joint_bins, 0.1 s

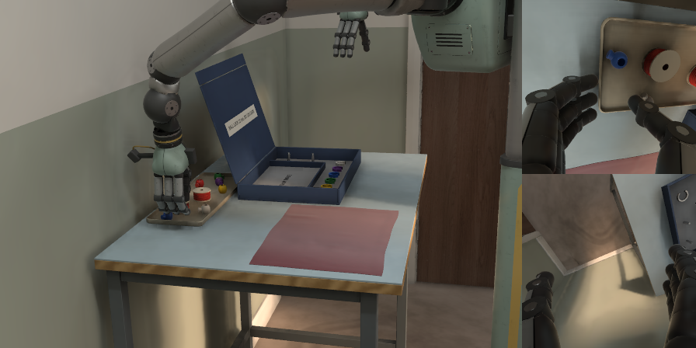R joints 132 48 -129 105 -77 24 51, 515 -317 299, 0 0 -100, 0 100 0, 126, tips 0 -75 145, 23 74 147, 0 74 147, -23 74 147. L joints 96 68 -126 80 -53 18 -145, 507 497 54, 7 -21 -98, 33 -92 22, 35, tips 0 32 145, 23 -21 147, 0 -21 147, -23 -21 147. Torso joints 782. Base. Camera -499 1568 535, 57 -78 -28, -81 -58 -4

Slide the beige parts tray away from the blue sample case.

128 128 128 128 128 128 128 255 128 128 128 128 128 128 128 128 128 128 128 128 128 128 128 128 128 128 128 49 128 130 126 128 130 127 128 130 127 128 130 127 128 128 128 128
